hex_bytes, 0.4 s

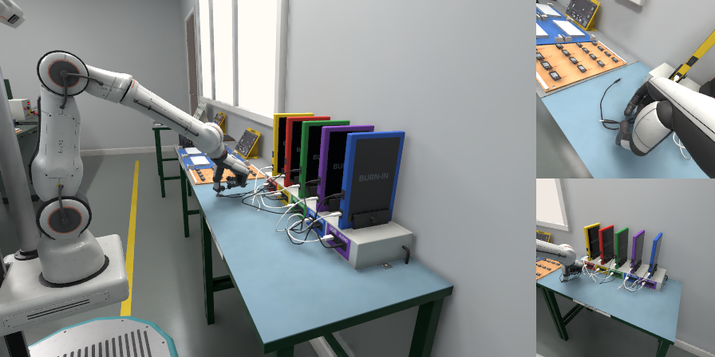R -160 419 1139, -18 97 19, 70 -1 71, 4, tips 25 48 154, 25 85 157, 9 61 105, -14 57 94, -30 55 85. Base. Camera 452, 1 30 95, 100 -2 0

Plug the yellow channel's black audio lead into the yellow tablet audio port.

8478359077FC7FE81BF90800800800800800800800800800800800800800800800800800800
